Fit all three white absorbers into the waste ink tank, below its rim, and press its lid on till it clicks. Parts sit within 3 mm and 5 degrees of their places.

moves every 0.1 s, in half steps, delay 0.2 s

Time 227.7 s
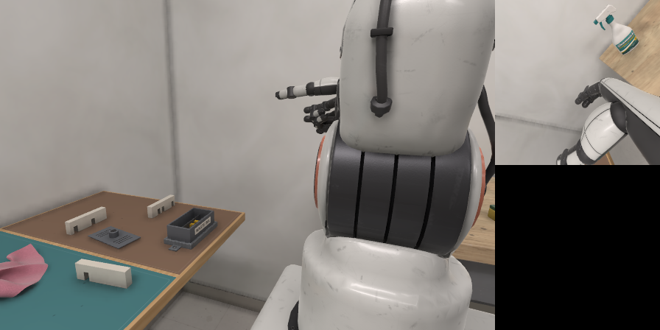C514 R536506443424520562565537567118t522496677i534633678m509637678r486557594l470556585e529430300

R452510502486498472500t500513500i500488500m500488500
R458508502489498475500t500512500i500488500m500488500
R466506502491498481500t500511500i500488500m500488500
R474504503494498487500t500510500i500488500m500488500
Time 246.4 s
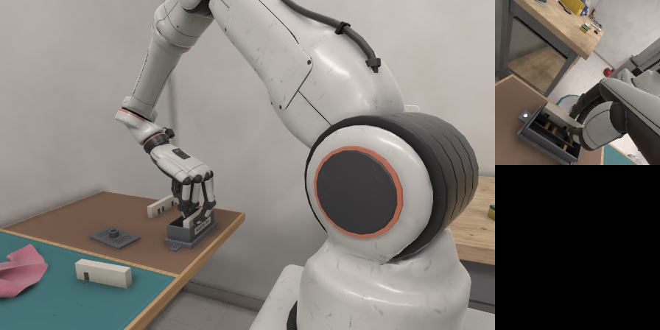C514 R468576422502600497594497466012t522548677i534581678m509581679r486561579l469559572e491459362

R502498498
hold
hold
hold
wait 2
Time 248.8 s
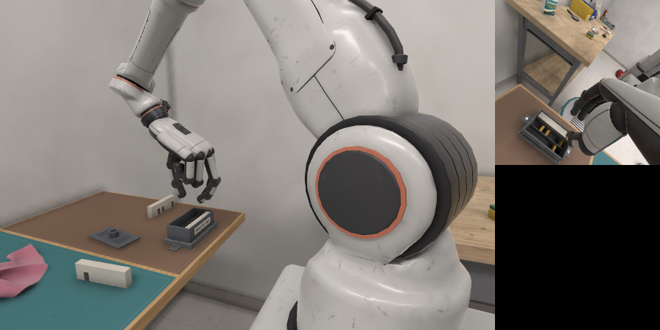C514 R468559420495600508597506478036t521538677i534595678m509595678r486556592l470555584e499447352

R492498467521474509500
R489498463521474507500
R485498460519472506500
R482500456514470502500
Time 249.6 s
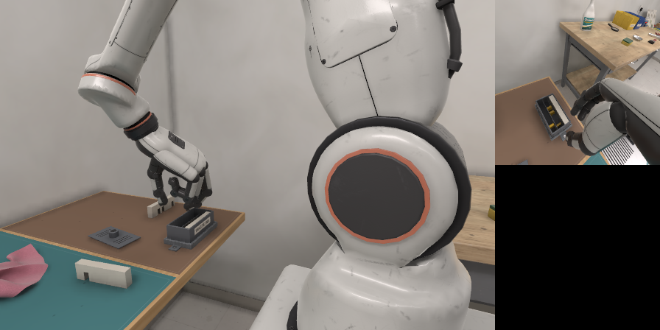C514 R460559404477593528595514529036t521538677i534595678m509595678r486557593l470555584e512433327

R477500451505466495500
R479498450505466493500
R479498450505466493500
R477500449503466494500
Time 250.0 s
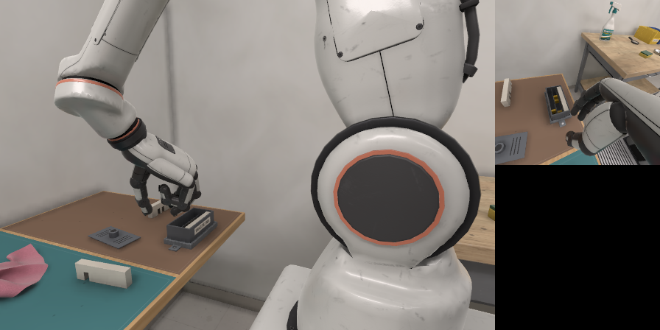C514 R455559395475593527586509550036t521538677i534595678m509595678r486557593l470555584e515432322

R477500451503464494500
R477500449503464494500
R479500448501466492500
R477498451499466490500
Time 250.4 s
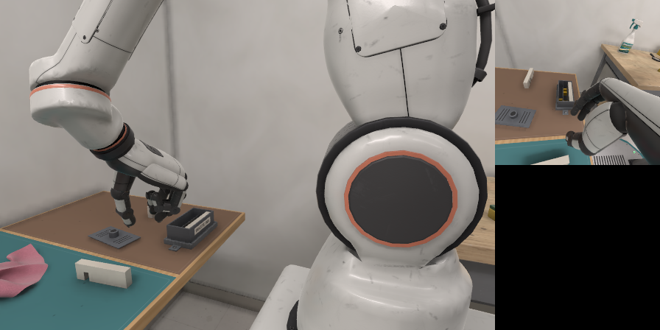C514 R449559384473593524569501572036t521538677i534595678m509595678r486557593l470555584e519430318

R480498454496468488500
R483498460494470487500
R486498468494472487500
R489498477496474488500
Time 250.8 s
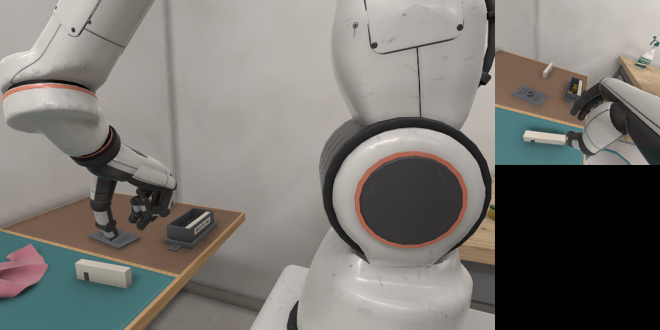C514 R445559372477596517549497587036t521538677i534595678m509595678r486557593l470555584e522430315

R492500485499478490500
R495500491499484492500
R497498494497490494500
R500498498497494496500
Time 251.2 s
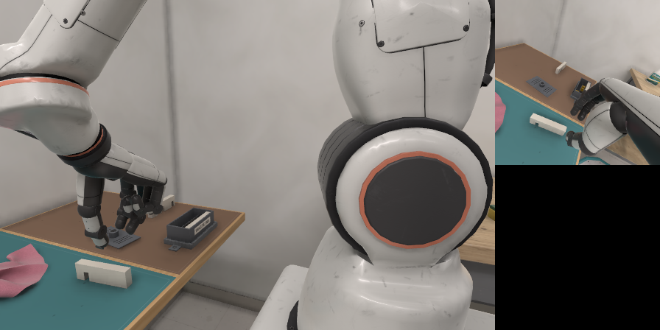C514 R443559367483598512532494595036t521538677i534595678m509595678r486557593l470555584e523430314

R500498500498496498500
hold
R502500500500500500500
R502500500
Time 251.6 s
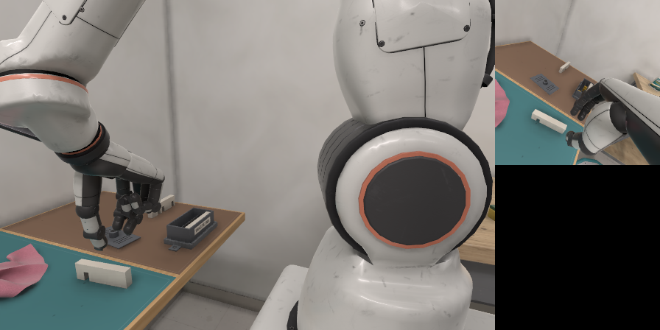C514 R442559367485598509527495596036t521538677i534595678m509595678r486557593l470555584e524430314

hold
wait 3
R501500504
hold
hold
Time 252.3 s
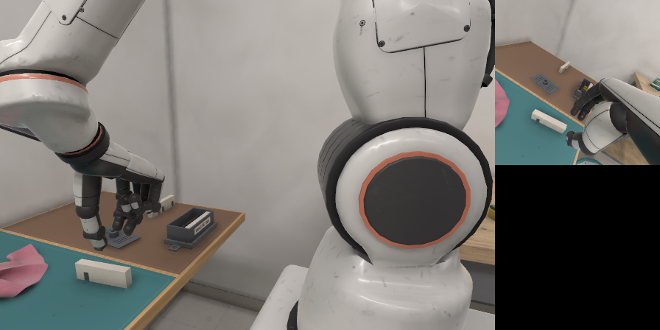C514 R442559367485598509528495596036t521538677i534595678m509595678r486557593l470555584e524430314

hold
R488518518495498493500
R474540536492498485500
R466558545489500481500
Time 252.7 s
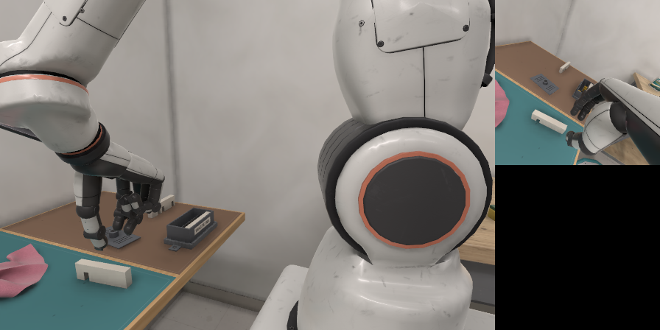C514 R442559367486599509527495596036t521538677i534595678m509595678r486557593l470555584e524430314

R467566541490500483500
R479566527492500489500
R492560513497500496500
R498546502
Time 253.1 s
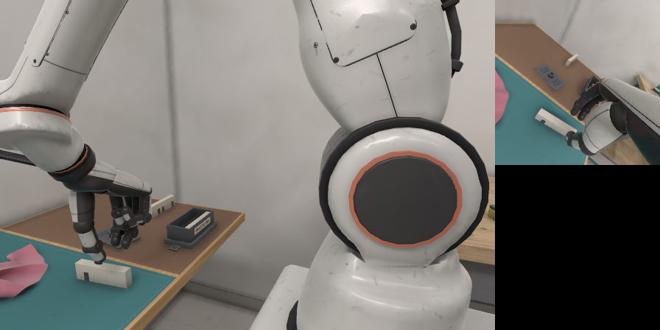C514 R436573375499600501527500596036t521538677i534595678m509595678r486557593l470555584e505434320

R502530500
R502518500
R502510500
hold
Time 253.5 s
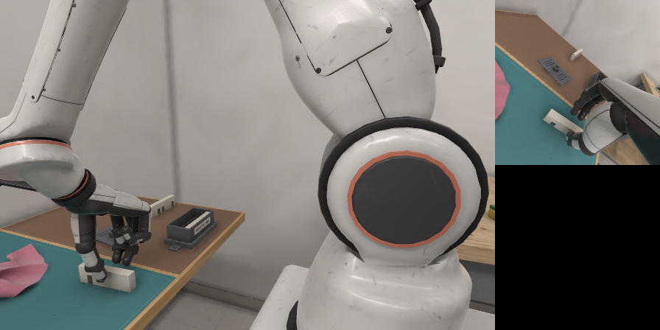C514 R435582376500600500527500596036t521538677i534595678m509595678r486557593l470555584e496439324

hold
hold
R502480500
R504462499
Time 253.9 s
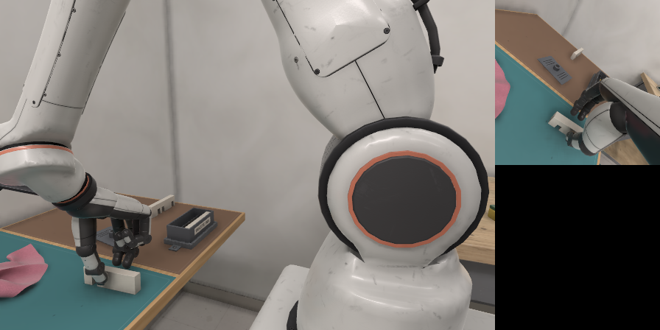C514 R435583376500600500527500596036t521538677i534595678m509595678r486557593l470555584e495439324

R509448495500500502500
R519450489503500504500
R530476484500502500500
R536512481497504496500
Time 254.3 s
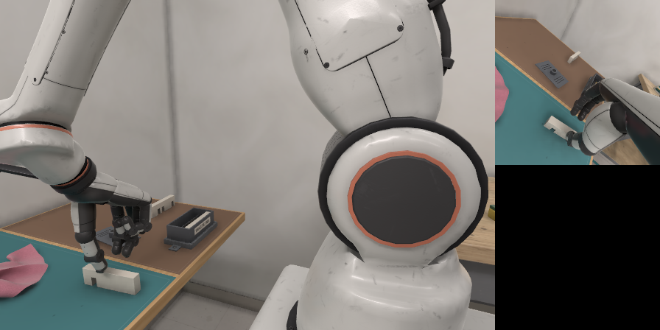C514 R436575376499600501527500596036t521538677i534595678m509595678r486557593l470555584e500436322

R524534487497504496500
R509540495
R502536500
R500526502
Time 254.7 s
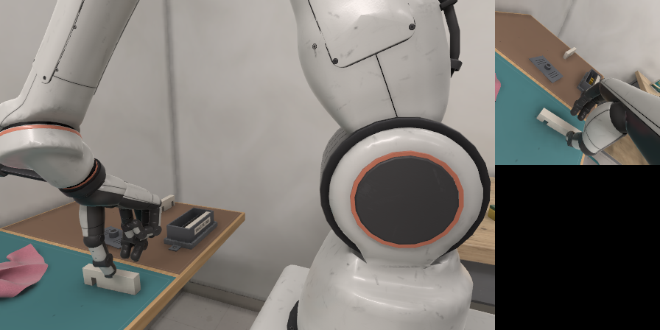C514 R442577372500600500529500596036t521538677i534595678m509595678r486557593l470555584e504435321

R500514502
R502506500
hold
hold
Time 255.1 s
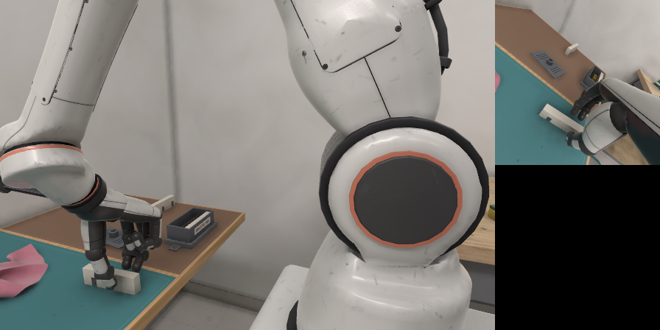C514 R442583372500600500529500596036t521538677i534595678m509595678r486557593l470555584e499437322

hold
R500498498t500505500i500495500m500495500
R497498496
Rt500505500i500495500m500495500
Rt500504500i500495500m500495500
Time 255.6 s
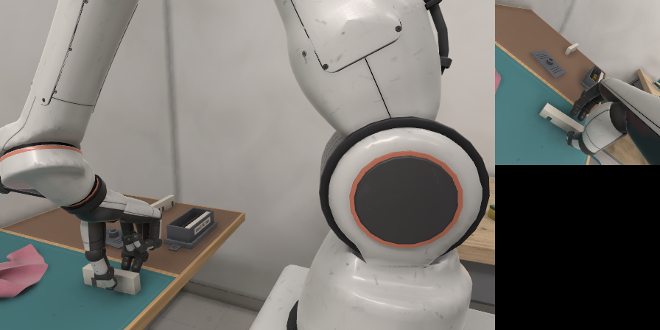C514 R441583372500600500529500596031t521540677i534593678m509592678r486557593l470555584e499437322

Rt500504500i500495500m500495500
Rt500504500i500495500m500495500
Rt500504500i500495500m500495500
Rt500504500i500495500m500495500
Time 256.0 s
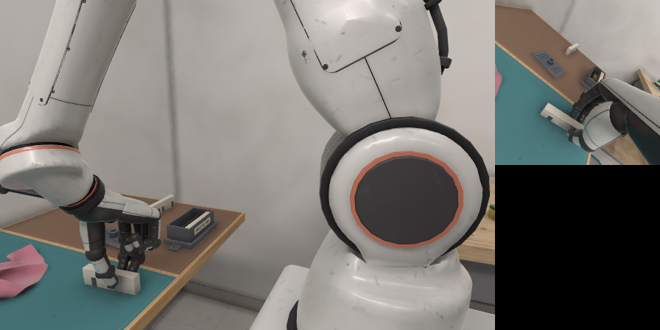C514 R441583372500600500529500596019t522546677i534586678m509586678r486557593l470555584e498437322

Rt500499500i499494500m500499500
Rt500503499i499498499m499499499
Rt501509497i499498498m499497498r500501498l500500498
Rt501515496i499497498m499495498r500500496l501500496
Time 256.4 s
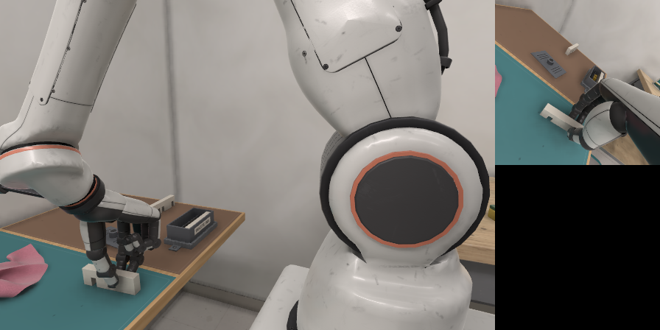C514 R441583372500600500529500596015t521546677i534581679m509583678r486557593l470555584e498437322

Ri499495498m500495498r500500496l501501496
Rt501512497m500494498r500500496l501501496
R502496500i499494498r500500496l501501496
R502476500r500501496
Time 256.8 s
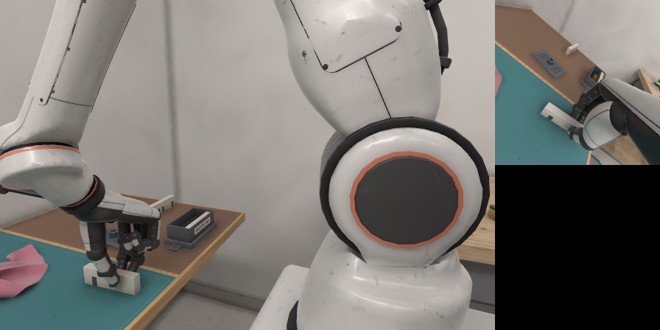C514 R441583372500600500529500596012t522549676i534583678m509583678r486557589l470556580e498437322

R502452500r500501496l500501497
R502424502500498502500r499501496l500501497
R503408504503494506500
R504404512508488511500r499501497l500501497
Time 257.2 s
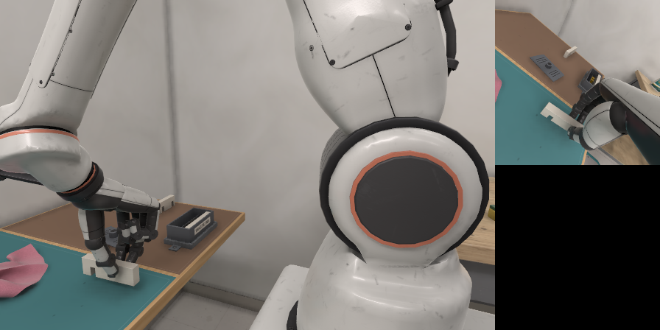C514 R441576372500600500528500596012t522549676i534583678m509583678r487558584l470557576e502435321

R505416524512480513500
R505438542516472514500
R506462558516468512500r500502499l500501499
R506484574510468503500
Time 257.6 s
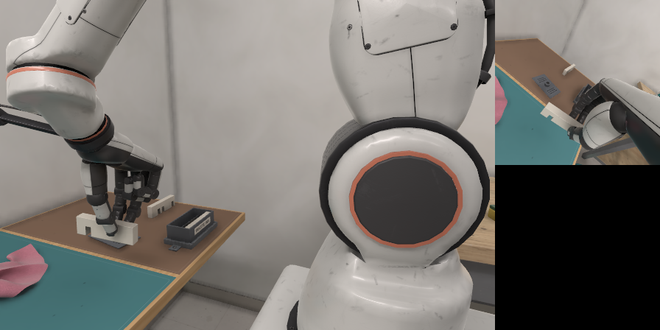C514 R441556376491599506516495599012t522549676i534583678m509583678r486558581l469559573e521430316

R505494586507468493500
R505498586503468490500r500502499
R509500582498466486500
R514498579496466488500
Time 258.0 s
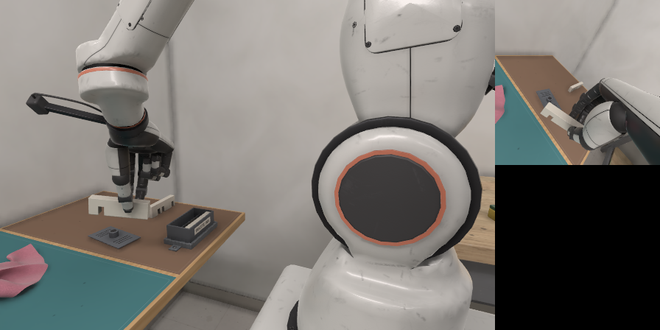C514 R442553393489599509491490599012t522549676i534583678m509583678r486560580l469560572e529429315

R516498577499466492500
R519498568501470496500
R520498558502472498500
R516496544504478499500
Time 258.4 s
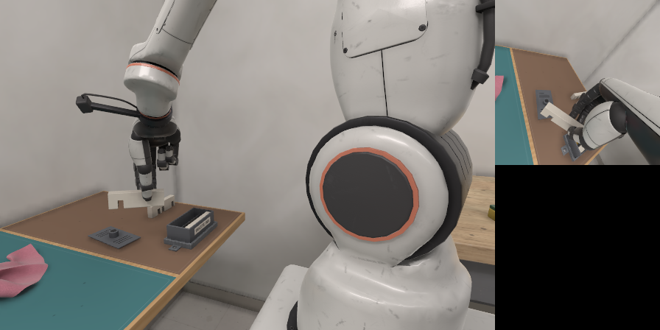C514 R445553411496600503462495592012t522549676i534583678m509583678r486561579l469560572e525430321

R514496532504484499500
R511496523502488500500
R511496521500488500500
R511498519500490500500
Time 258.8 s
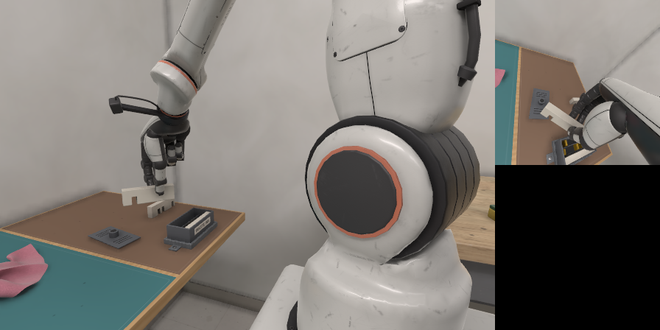C514 R448553418497600504450495586012t522549676i534583678m509583678r486561579l469560572e524430324

R511500519500490500500
R510500515500490500500
R508498515502490500500
R510498517500488498500
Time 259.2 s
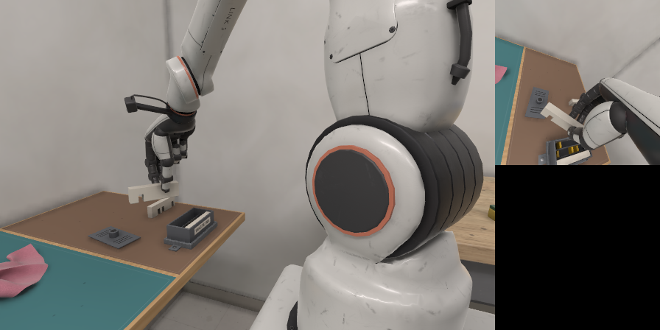C514 R450553423497600503442495582012t522549676i534583678m509583678r486561579l469560572e524431327

R513498519500486498500
R513498521500484498500
R515498522500482498500
R522500527498476498500
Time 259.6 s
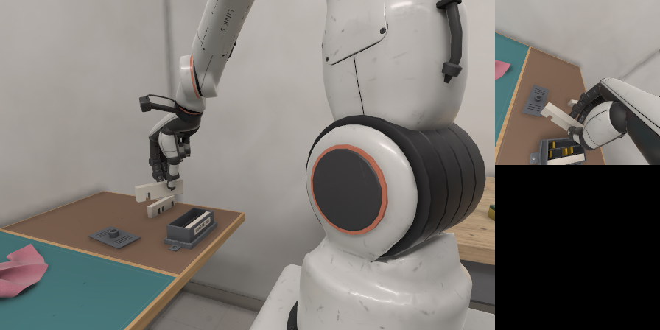C514 R452553427498600503434496575012t522549676i534583678m509583678r486561579l469560572e523432330

R526498531498470498500
R528498529498466498500
R527498523498464498500t500511497m500494497
R522498517498466500500
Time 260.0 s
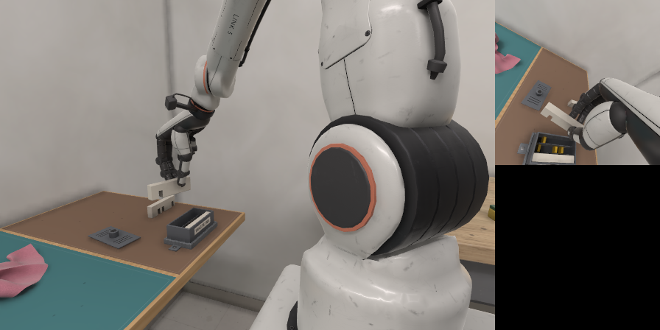C514 R457553433499600502421498562012t522549676i534583678m509583678r486561579l469560572e523433335

R518502512500468500500
R511516505500476500500
R506528501498484500500
R502532502
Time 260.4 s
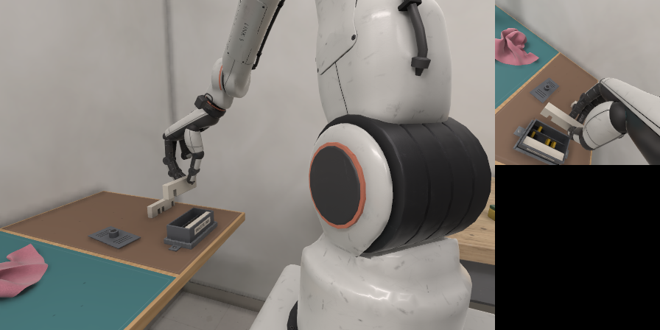C514 R461553436499600501408499540012t521549676i534583678m509582678r486561579l469560572e523435343

R502530500500498500500
R502520498500500500500
R502510498
R502502498500500500500
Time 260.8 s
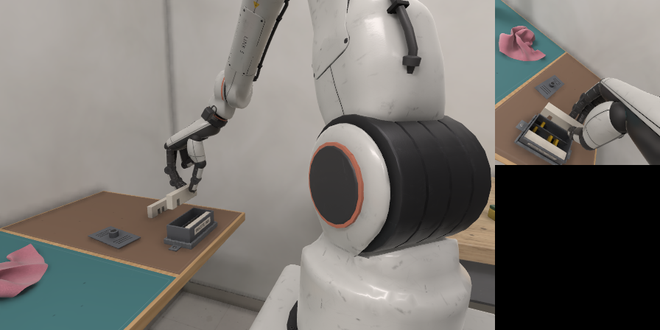C514 R461560436500600500406500535012t521549676i534583678m509582678r486561579l469560572e522438348

hold
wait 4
R500498498
R499498496
hold
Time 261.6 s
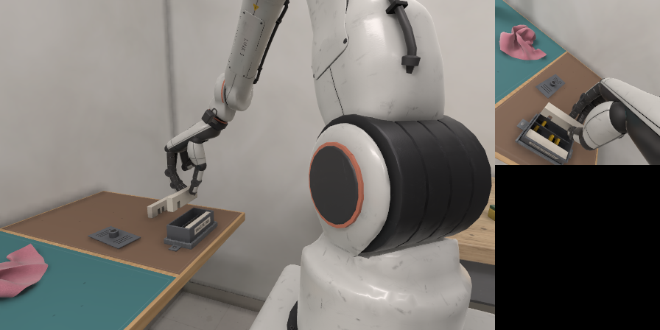C514 R461561436500600500406500535012t521549676i534583678m509582678r486561579l469560572e522438349

hold
hold
R504512503
R507528505500500502500
R506532503
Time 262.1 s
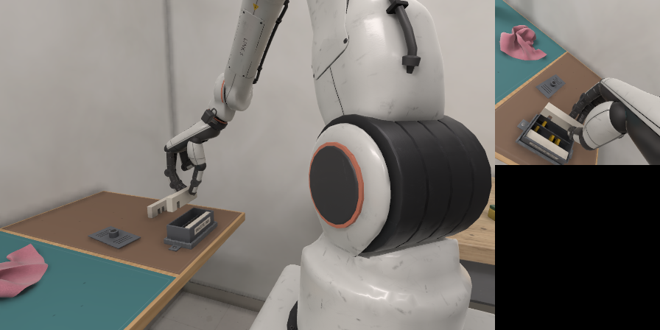C514 R461561436500600500406500535012t521549676i534583678m509582678r486561579l469560572e522438349

R504524499
R500510498
R500502498
hold
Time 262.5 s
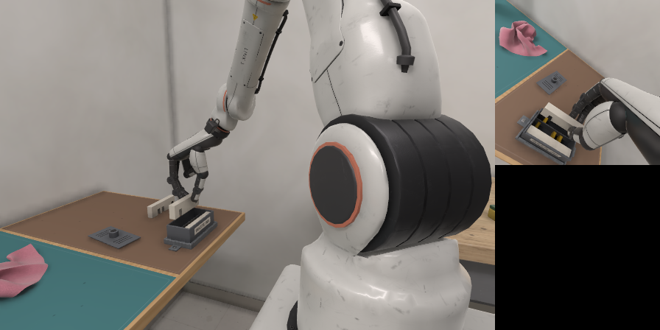C514 R462567437499600500406499535012t521549676i534583678m509582678r486561579l469560572e521440353

hold
R500500498
R500506498498502500500
R500508498
R500508498
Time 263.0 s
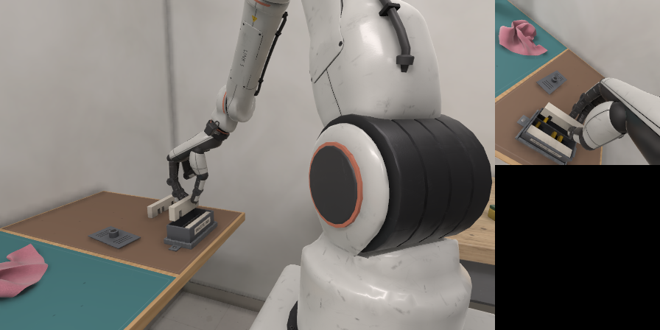C514 R462568437499600500406499535012t521549676i534583678m509582678r486561579l469560572e521440353

R500508498
R502508498
R502508500
R502508500
